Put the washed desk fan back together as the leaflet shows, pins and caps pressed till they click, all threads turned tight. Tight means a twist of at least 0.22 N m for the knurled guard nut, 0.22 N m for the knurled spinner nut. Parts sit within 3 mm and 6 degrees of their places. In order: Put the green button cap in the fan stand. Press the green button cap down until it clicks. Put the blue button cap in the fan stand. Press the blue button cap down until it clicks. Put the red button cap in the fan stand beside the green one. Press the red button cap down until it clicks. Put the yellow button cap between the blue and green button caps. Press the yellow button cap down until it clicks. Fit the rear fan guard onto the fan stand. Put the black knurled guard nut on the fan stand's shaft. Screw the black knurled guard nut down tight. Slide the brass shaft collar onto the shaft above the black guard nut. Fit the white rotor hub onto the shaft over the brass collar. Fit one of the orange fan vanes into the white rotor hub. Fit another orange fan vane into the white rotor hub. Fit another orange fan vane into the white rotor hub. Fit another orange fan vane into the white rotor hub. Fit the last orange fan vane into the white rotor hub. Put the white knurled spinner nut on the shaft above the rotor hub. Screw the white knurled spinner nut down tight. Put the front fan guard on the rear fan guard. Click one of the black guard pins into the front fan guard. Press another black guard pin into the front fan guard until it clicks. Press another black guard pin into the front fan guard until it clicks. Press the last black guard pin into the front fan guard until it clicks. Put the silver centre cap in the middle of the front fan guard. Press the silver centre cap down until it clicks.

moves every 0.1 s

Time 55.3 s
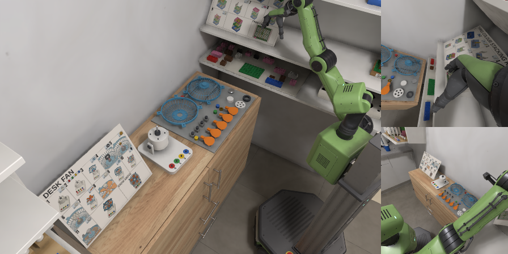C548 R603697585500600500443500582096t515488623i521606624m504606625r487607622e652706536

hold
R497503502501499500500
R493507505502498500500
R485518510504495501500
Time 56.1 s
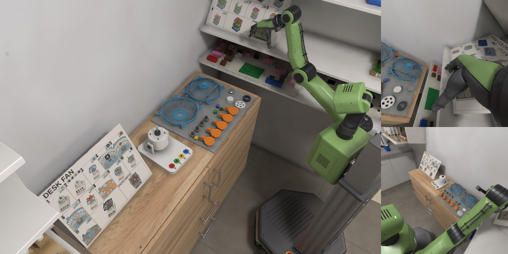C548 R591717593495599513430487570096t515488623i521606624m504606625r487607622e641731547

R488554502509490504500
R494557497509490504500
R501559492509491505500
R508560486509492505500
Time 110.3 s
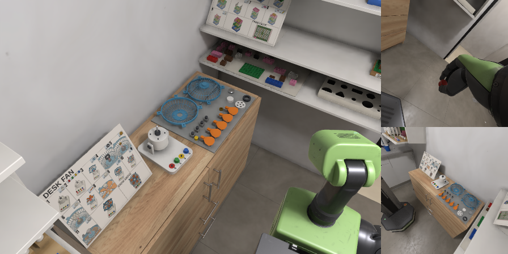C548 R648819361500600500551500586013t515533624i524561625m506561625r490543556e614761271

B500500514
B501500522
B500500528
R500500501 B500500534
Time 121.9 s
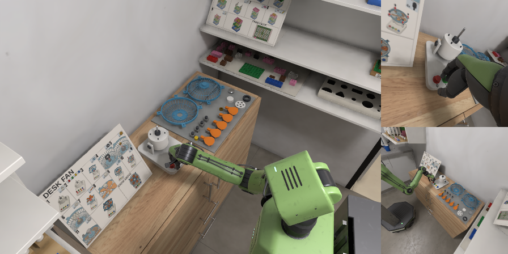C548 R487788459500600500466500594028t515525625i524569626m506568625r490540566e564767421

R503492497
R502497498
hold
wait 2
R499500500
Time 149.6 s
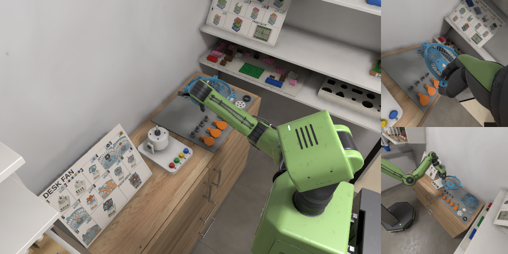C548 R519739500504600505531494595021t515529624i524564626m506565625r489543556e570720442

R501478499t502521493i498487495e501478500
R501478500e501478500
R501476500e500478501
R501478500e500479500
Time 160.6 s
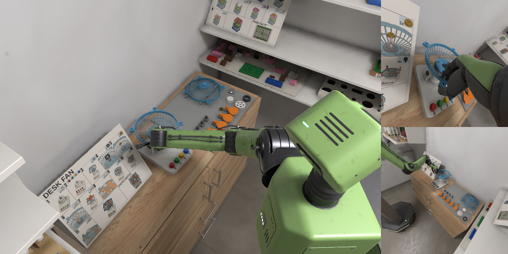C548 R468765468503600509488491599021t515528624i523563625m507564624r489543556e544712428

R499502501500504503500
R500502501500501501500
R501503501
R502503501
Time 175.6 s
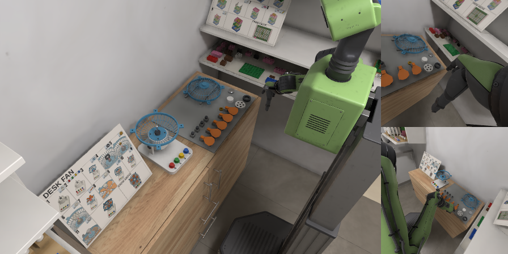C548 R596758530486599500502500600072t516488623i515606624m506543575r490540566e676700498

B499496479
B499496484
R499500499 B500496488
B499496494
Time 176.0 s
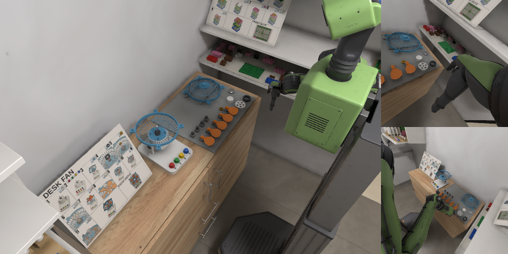C548 R602758530486599501507500600072t516488623i515606624m506543575r490540566e680700494

hold
hold
R500499500
hold
hold
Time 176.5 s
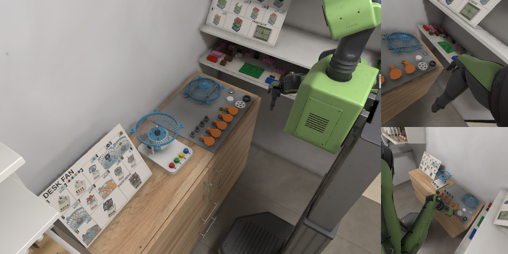C548 R602758530486599501507500600072t516488623i515606624m506543575r490540566e681700494

hold
B500500500
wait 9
R499503506t500508502i500492502
R498507513501501500500t500516502i500483502
R496514525502502500500i500484501
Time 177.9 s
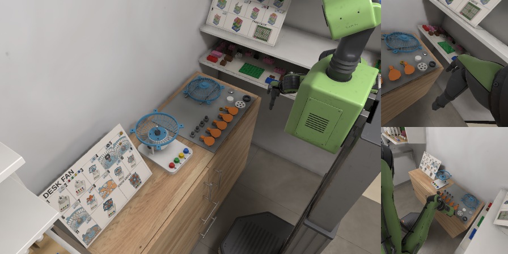C548 R602759533486599502508499600060t516495625i515597626m506543575r490540566e680701494

R495519536503503499500t499511500i500489500
R494523546503504499500t499508499
R493526551503505499500t500502499i500495500
R493528553502505500500t500503500
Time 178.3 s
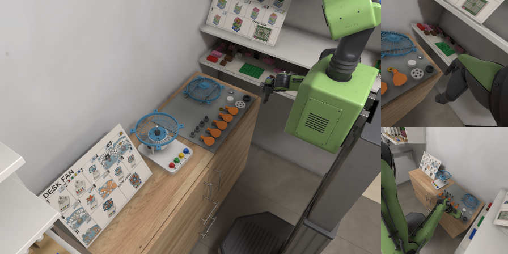C548 R599769550488599506513496599042t515508624i515586626m506543575r490540566e670710494

R493529552501504500500t500502500
R491530551500504500500t500512500i500491500m500500498r500500498
R489532549499504501500t500502500i500496500m500500499r501500500
R486531542498503501500i500502500r500500501
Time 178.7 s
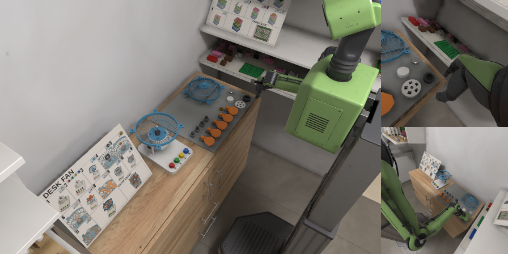C548 R595783571488599506519496598031t515514625i515578625m506543573r490540565e653719498

R485529534498502501500m500500501r500500501
R488521522498501501500
R492512512i500501500
R497504506500500500500
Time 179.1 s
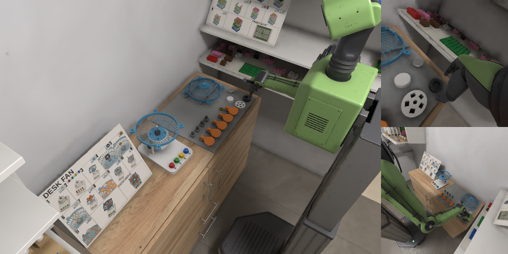C548 R589793581487599503521500598038t515511625i515583625m506543574r490540566e637721502

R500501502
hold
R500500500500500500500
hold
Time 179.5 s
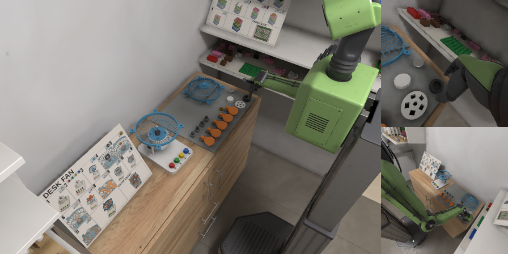C548 R589793582486599503521500598038t515510625i515583625m506543574r490540566e636721502

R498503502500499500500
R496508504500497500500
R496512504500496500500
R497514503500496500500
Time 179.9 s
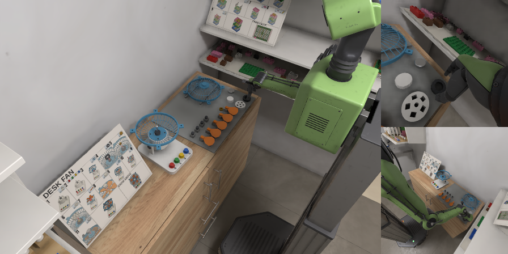C548 R588796583486599502517500598038t515510625i515583625m506543574r490540566e633721503

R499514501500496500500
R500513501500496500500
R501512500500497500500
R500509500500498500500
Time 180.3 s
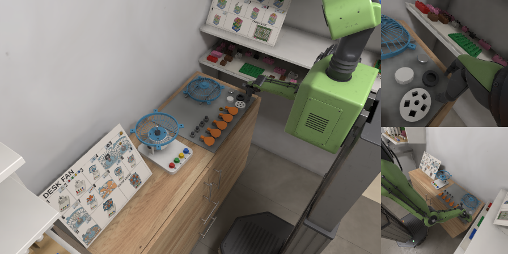C548 R588802583486599501512500599038t515510625i515583625m506543574r490540566e629722503

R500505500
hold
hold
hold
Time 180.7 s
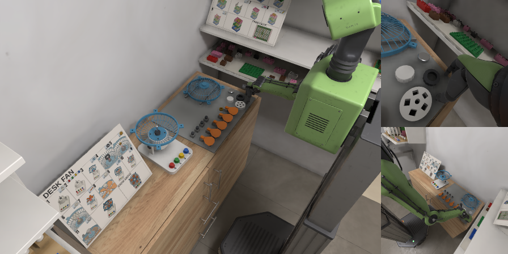C548 R588803583486599501511500599038t515510624i515583625m506543574r490540566e628722503

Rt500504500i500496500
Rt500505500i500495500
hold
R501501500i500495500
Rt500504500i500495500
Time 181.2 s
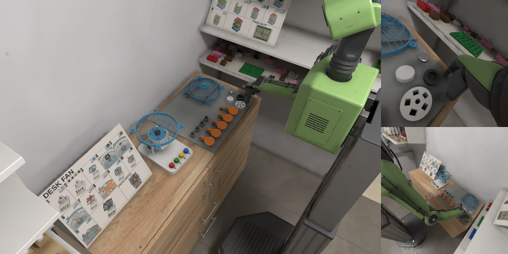C548 R588803583486599501511500599034t515513624i515579626m506543574r490540566e628722503

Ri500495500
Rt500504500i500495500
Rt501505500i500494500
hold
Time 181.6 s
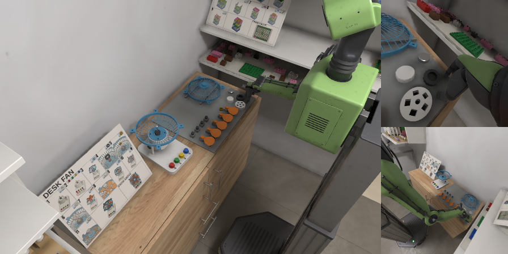C548 R588803583486599501511500599028t515516625i515574626m506543574r490540566e628722503

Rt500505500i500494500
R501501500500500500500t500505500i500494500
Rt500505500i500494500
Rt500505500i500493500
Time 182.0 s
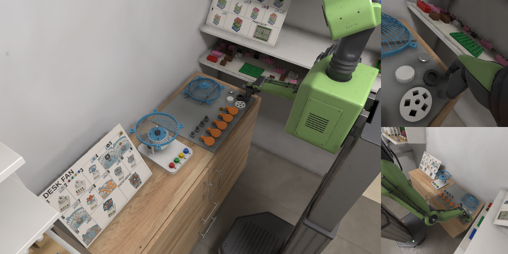C548 R588803584486599501511500599020t515521625i515568626m506543574r490540566e628722503

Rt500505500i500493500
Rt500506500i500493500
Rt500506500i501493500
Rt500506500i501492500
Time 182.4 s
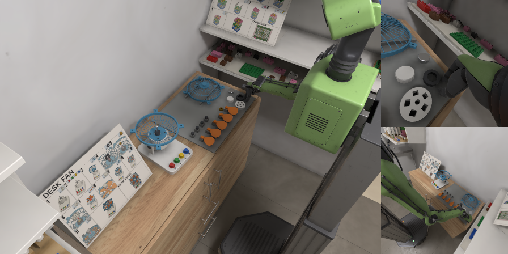C548 R588803584486599502511500599010t515526625i516560626m506543574r490540566e629722503

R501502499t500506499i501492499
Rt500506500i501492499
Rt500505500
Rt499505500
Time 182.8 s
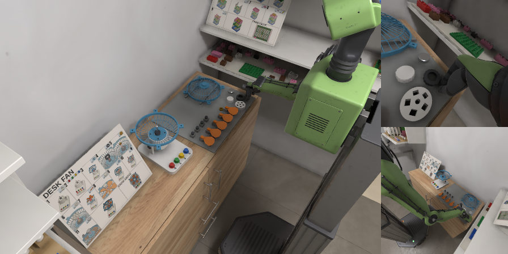C548 R588803583486599501511500599001t515532625i517552626m506543574r490540566e629722503

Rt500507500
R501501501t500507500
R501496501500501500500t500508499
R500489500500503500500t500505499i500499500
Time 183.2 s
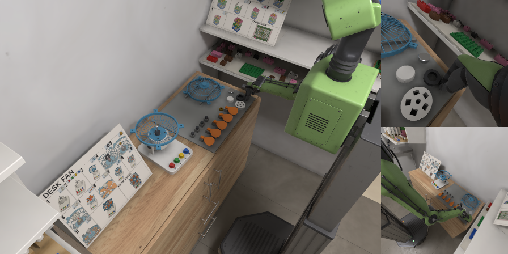C548 R587802583486599501512500599000t515538625i517551625m506543574r490540566e629722503

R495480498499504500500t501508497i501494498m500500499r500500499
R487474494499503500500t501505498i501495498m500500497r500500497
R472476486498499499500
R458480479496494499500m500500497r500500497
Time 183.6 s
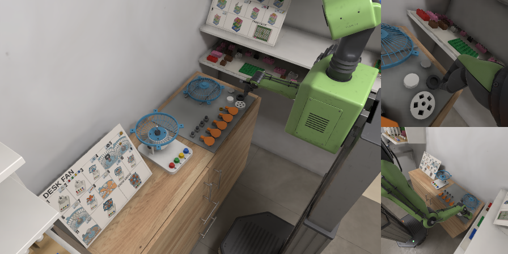C548 R584794582486599501515501599000t515539624i517550625m506543572r490541564e631722502

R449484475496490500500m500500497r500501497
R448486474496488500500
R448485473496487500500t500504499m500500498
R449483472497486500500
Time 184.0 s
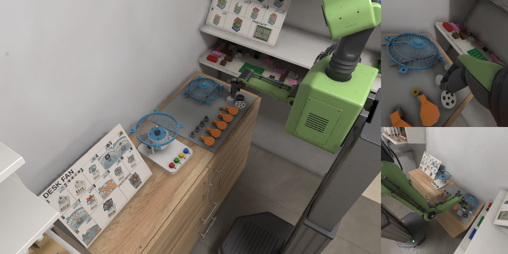C548 R561786570488599492499507600000t515539624i517551625m506544569r490542561e621725498

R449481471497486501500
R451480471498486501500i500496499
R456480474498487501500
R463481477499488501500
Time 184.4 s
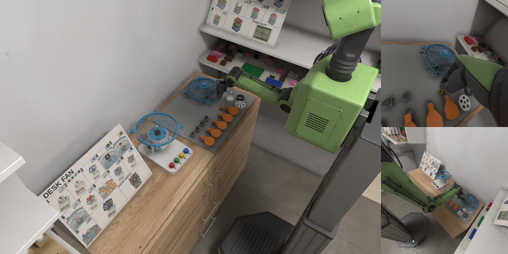C548 R541778558489599487478510597000t515539624i517551625m506544568r490542561e610726494

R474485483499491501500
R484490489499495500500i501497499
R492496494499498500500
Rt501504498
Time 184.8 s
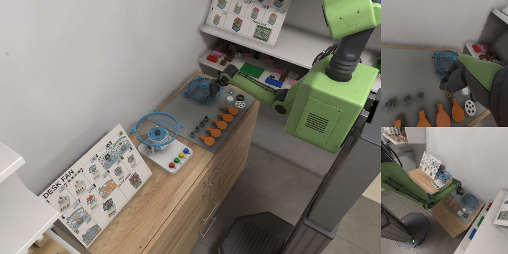C548 R533773553490598485470511595000t515539625i517550625m506544568r490542561e605726492

Rt500503499i500499500m500500501r500500501
Rm500500502r500499502
Rt500505498i500498499r500499501
R501500500i501498499m501500500
R505503504501499499500t500496500i499506501m500500501r500500501
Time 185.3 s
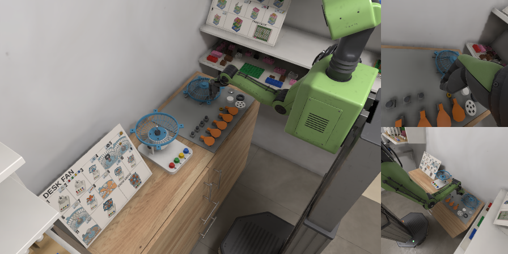C548 R533773553490598485470511595000t515539624i517551625m506543570r490541562e605726492

R511507510502499497500t500481501i498521502m500500503r500500503
R522515519504498495500t500472501i498531501m500500504r500500504
R532520528506497494500t500476500i499526499m500500502
R541524533507497492500m500500502
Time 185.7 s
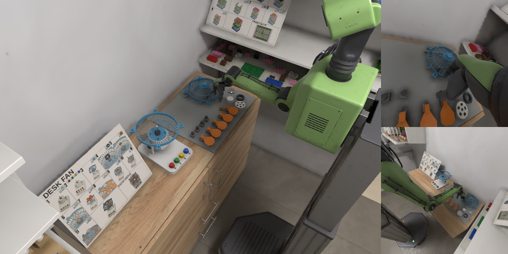C548 R544780563498600492467507594034t515513625i515581626m506543573r490541566e609725495

R547523535507497491500
R550521535507497491500i500501500m500500501
R551518535508496491500t501500500
R549515532507496491500
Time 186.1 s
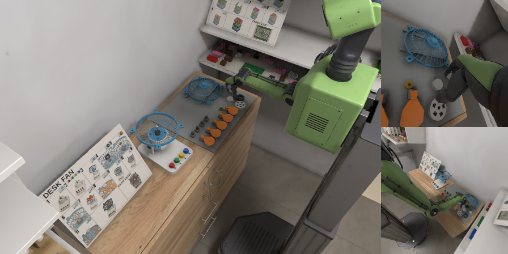C548 R565789577512599502463502593038t515510624i515583626m506543574r490541566e618723501

R546512528506497492500i500499500
R534507520504498494500
R521503512503499497500
R510500506
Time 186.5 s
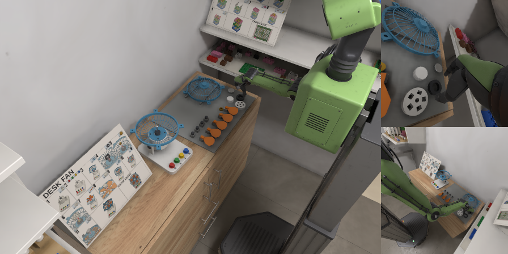C548 R578792585519598508461500592037t515511624i515583626m506543574r490541566e623721505

hold
R501499500500500499500
hold
hold
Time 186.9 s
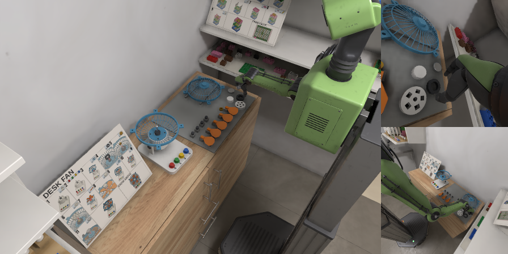C548 R578792585519598508461500592037t515511624i515583626m506543574r490541566e624721505

R500504500500499500500
R500509500500498500500
R500514499500498500500
R500515500500497500500
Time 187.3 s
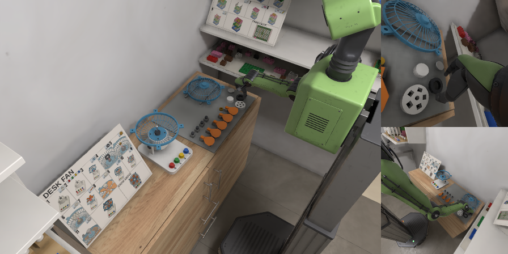C548 R579796585519598508458500591037t515511624i515583626m506543574r490541566e622721505

R500515500500497500500
R499514500500498500500
R500512499500498500500
R500509499500498500500
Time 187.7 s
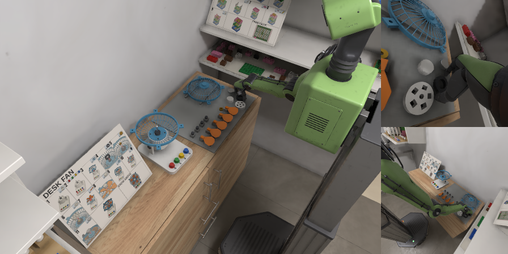C548 R579802585519598509455500589037t515511624i515583626m506543574r490541566e618720506

R501506499
R500502500
hold
R500500500500500500500
hold
Ri500500499
Rt500504500i500496499
Rt500505500i500495500
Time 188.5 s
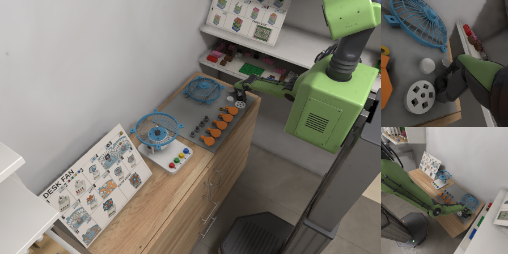C548 R579803585519598509455500589036t515511624i515581625m506543574r490541566e618720506

Ri500495500
Rt500504500i500496500
Rt500504500i500495500
Ri500499500
Rt500504500i500496500m500500499
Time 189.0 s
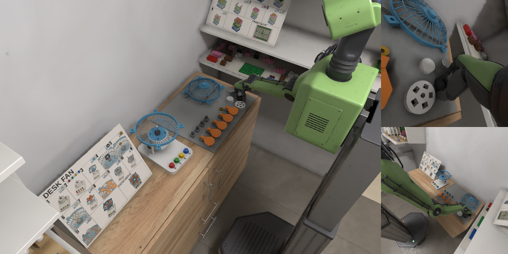C548 R579803585519598509455500589029t515516624i515577625m506543574r490541566e617720506

Rt501509499i501491499m500500497r500500497
R500499500t501513498i502486498
R500494500500501500500t501513498m500500497r500500497
R499486499500502500500t500515497i501485497m500500497r500500497
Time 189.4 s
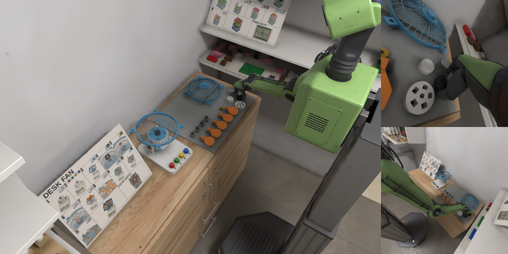C548 R578801585519598509455500589027t515517624i516575625m506543571r490541563e618720506

R496475498500504500500m500500497
R491467496499504500500m500500497r500500497
R479466488498501499500t501515498m500500497r500501497
R466471479497496499500
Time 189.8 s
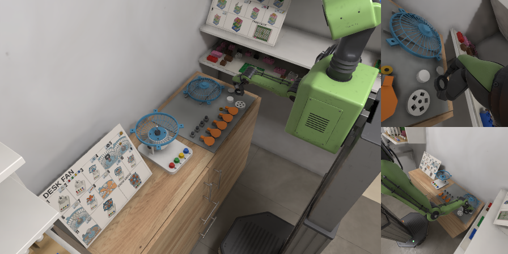C548 R572788582520598507458502591027t515518624i515575625m506544567r490541559e622721504

R455479472496490499500m500500497r500501497
R450486470496487499500
R448490468497485499500
R449490468497483500500m500501498r500501499
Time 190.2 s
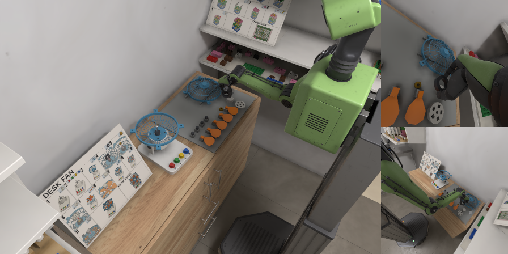C548 R555782571520598506444506582027t515518624i515575625m506544565r490542557e614724499

R449488467498483500500
R451486468498483500500
R455485470499485500500
R461485473499487501500
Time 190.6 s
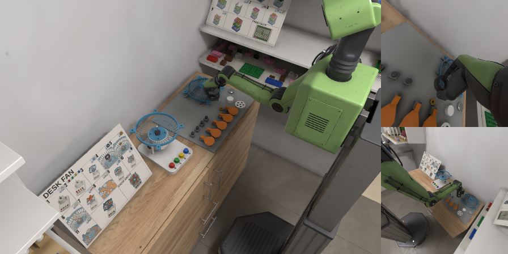C548 R532776557518598509424508564027t515518624i515575625m506545563r490543556e602724494

R472488480500490501500
R483493487500494501500
R492497494500497500500
hold
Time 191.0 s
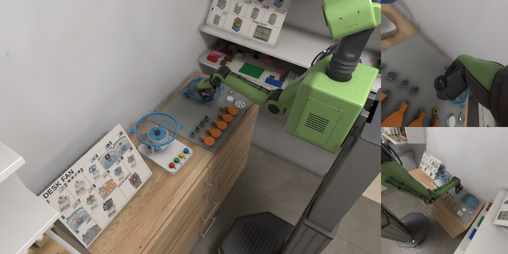C548 R526773552517598510419508558027t515518624i515575625m506545563r490543556e597724491

hold
hold
B500500505
B500500519
R499500499 B500500538
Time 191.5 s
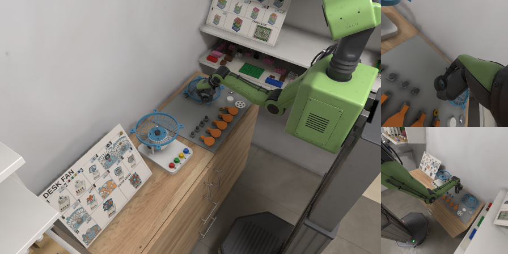C548 R523773550517598511418508556027t515518624i515575625m506545563r490543556e595724490

R498500499500500500500 B500500553
R498500499 B500500559
B500500555
B500500541
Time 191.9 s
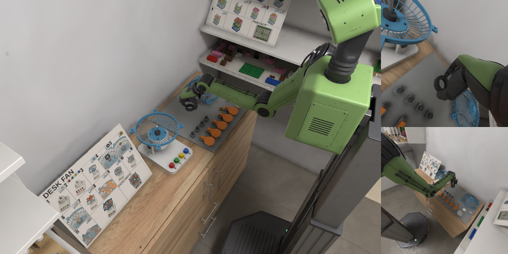C548 R502773534515598513410508542027t515518624i515575625m506545563r490543556e583724487

B500500521
hold
R502500501
hold
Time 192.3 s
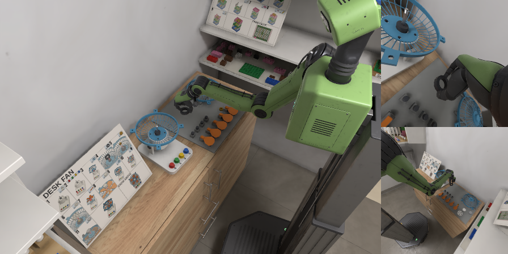C548 R498773530514598514408508539027t515518624i515575625m506545563r490543556e580724486

hold
hold
R499493499
R498486499
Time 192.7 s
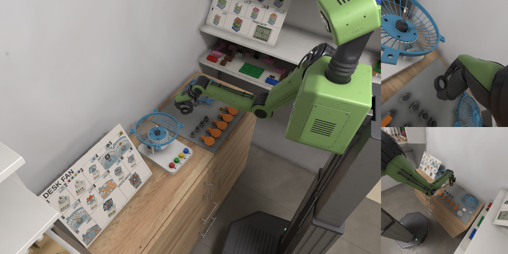C548 R498772530514598514408508539027t515518624i515575625m506545563r490543556e580724486

R492475493500498500500
R486468484500494500500
R477467471500489501500
R470473461500485501500
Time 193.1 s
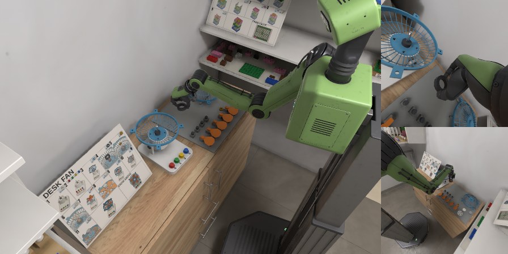C548 R492761524512598515405507531027t515518624i515575625m506545563r490543556e576723483

R466480456501482502500
R465484454501481503500
R464488454501481503500
R464491456502482503500
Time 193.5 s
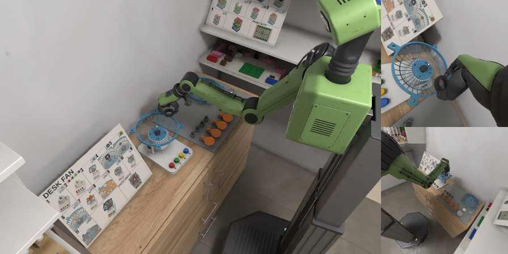C548 R479754508506598518400504508027t515518624i515575625m506545563r490543556e566720473

R468500465502486503500
R473508476501491503500
R483512488
R493512496
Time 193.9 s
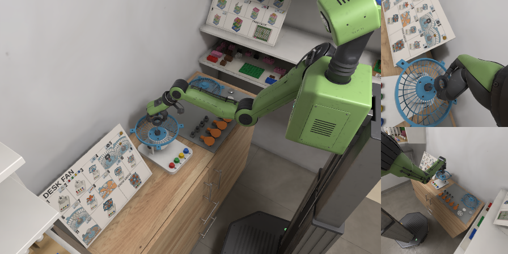C548 R466755495498598521400500490027t515518624i515575625m506545563r490543556e559716468

R499508500
hold
R501500499
hold
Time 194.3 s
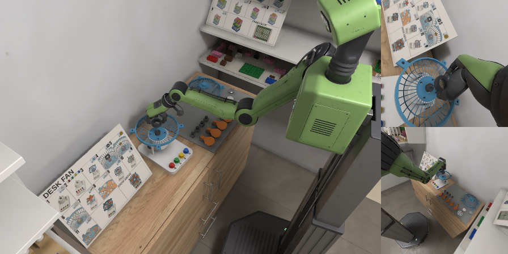C548 R465757495498598521400500490027t515518624i515575625m506545563r490543556e559716468

hold
R499502500500499499500
R499504500
R499507500501499499500
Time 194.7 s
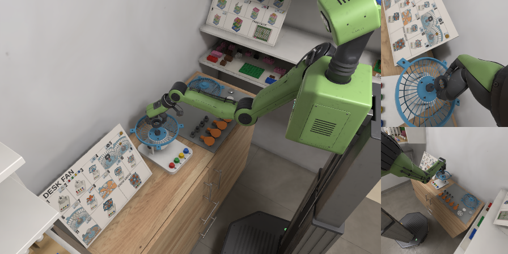C548 R465758495499598521401501490027t515518624i515575625m506545563r490543556e559715468

R500511500
R500515500
R500518500500501500500
R500517500
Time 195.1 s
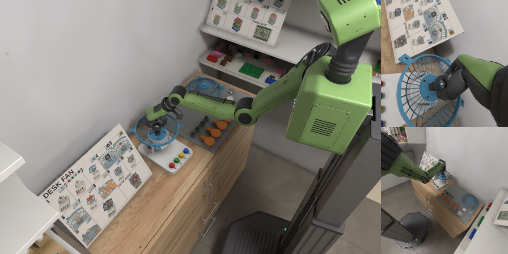C548 R465764495499598521401502489027t515518624i515575625m506545563r490543556e559715468

R500515500
R500512500
R500509500
R500505500
